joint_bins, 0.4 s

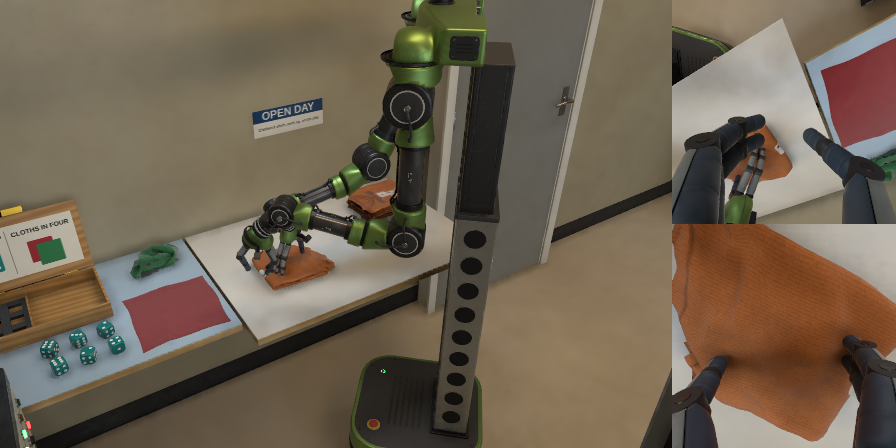R joints -32 20 56 -26 -105 -40, 477 -29 834, 2 1 -100, 30 95 1, 126, tips 0 -72 145, 12 71 147, -12 71 147. L joints 1 -8 111 -1 -57 -167, 508 213 968, 12 -13 -98, 98 20 9, 41, tips 0 30 146, 12 -29 147, -12 -29 147. Torso joints 778. Base. Camera -17 1557 1981, 18 -84 -52, -98 -20 -1

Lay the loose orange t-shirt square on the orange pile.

133 113 167 146 119 167 198 128 143 130 128 117 130 128 117 130 128 128 128 128 128 128 84 128 128 128 128 128 128 128 128 128 128 128 128 128
